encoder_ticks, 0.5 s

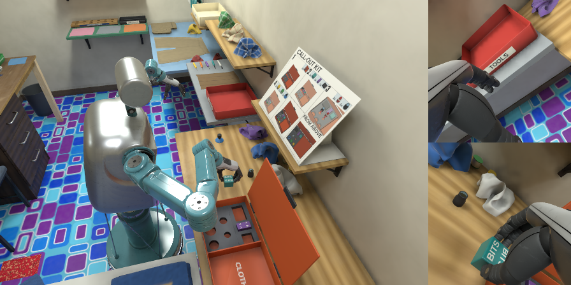R joints 118 66 -101 143 59 -88 92, 445 -251 123, 0 0 -100, 97 -24 0, 35, tips 15 21 124, 21 71 125, 4 72 125. L joints 0 56 52 137 73 -103 18, 371 429 156, 0 0 -100, -100 0 0, 96, tips 15 12 123, 21 -106 124, 4 -106 125. Torso joints 199. Base. Camera 129 -948 1012, 25 70 -66, 94 -34 0
3393,2796,905,3673,2723,1049,3091,35,15,21,124,21,71,125,4,72,125,2050,2686,2639,3603,2881,878,2254,96,15,12,123,21,-106,124,4,-106,125,199,0,0,2048

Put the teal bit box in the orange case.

3384,3081,932,3623,2760,1193,2739,21,15,34,122,20,63,123,4,68,124,2050,2687,2639,3604,2880,877,2255,96,15,12,123,21,-106,124,4,-106,125,199,0,0,2048
